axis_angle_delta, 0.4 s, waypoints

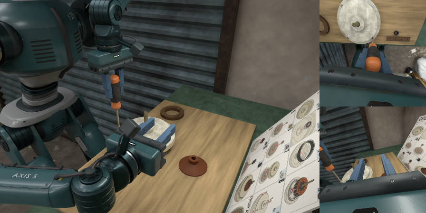R 541 -91 1022, -1 100 0, 100 1 0, 44. L 351 -23 1035, 0 0 -100, -19 -98 0, 29. Base. Camera 760 -464 1318, -44 75 -49, 86 51 0

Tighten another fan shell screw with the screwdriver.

right position: 0.1 0.0 0.0; rotation: -0.03 -0.11 -0.99 0.2
left position: 0.3 0.2 -0.3; rotation: 0.00 0.00 -1.00 55.2; gripper: 0.0
base: 0.0 0.0 0.0
